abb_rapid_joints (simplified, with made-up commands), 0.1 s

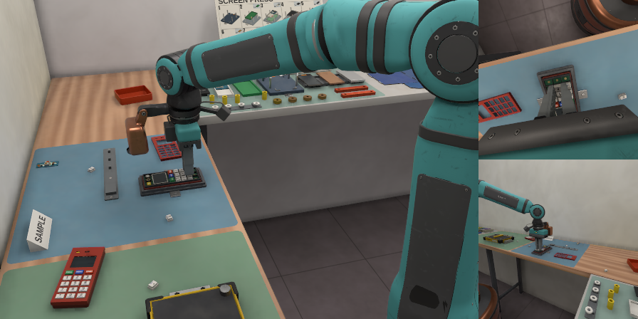R joints 31 -1 112 0 69 -57, 542 -294 855, 0 0 -100, -44 90 0, 12. Camera 267 543 1372, 16 -86 -49, -98 -18 0
MoveAbsJ [31.4,-1.1,112.1,-0.1,68.9,-57.4], v10, fine, tool0;
g_MoveTo 11.9;

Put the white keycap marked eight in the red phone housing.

MoveAbsJ [31.4,-1.0,112.2,-0.1,68.9,-56.9], v10, fine, tool0;
g_MoveTo 26.9;
